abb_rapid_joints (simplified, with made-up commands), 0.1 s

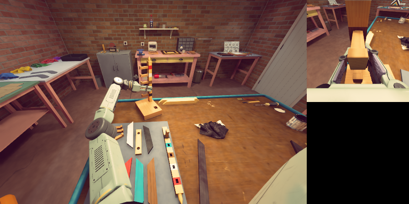R joints -8 83 64 41 52 68 69, 907 -362 189, -2 -94 -35, -100 2 0, 31. Torso joints 613. Base. Head -29 36. Camera 232 -42 579, 71 -39 -58, -48 -88 0
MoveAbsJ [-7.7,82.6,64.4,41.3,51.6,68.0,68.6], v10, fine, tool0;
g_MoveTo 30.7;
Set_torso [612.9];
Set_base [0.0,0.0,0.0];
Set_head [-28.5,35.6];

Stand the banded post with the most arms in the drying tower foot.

MoveAbsJ [-7.4,81.4,64.9,40.8,52.1,67.8,69.7], v150, fine, tool0;
g_MoveTo 0.0;
Set_head [-28.4,35.6];
